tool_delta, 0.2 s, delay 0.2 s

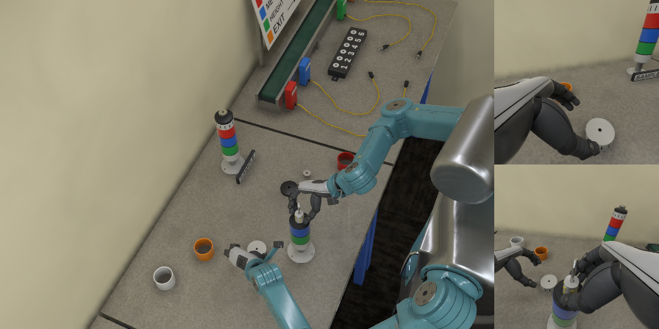R 12 1348 852, -38 86 -35, -67 1 74, 32, tips 15 23 125, 22 70 126, 4 70 126. L -138 1471 809, 20 79 58, 94 0 -33, 70, tips 15 -4 124, 21 -89 125, 4 -90 125. Base. Camera 1554, -8 79 61, 100 10 0

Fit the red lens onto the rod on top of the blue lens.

R454508453496500507537t500482500i499519500m500519500 L500500500500500500501t500501500i500500500m500500500 B500500500
